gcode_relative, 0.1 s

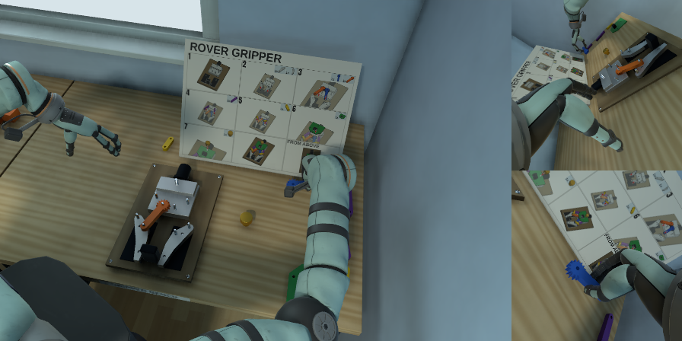R 660 -184 61, 9 0 -100, 75 65 7, 11, tips 13 27 104, 17 51 105, 3 51 105. L 380 214 139, 0 0 -100, -66 75 0, 81, tips 13 10 103, 18 -89 104, 3 -90 105. Base. Camera 132 -392 785, 52 35 -78, 60 -80 4

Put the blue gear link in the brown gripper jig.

T1 G91 G1 X-7.9 Y5.8 Z3.9 A-1.2 B-2.7 C8.1 S0.0
T2 G91 G1 X0.0 Y-0.3 Z0.1
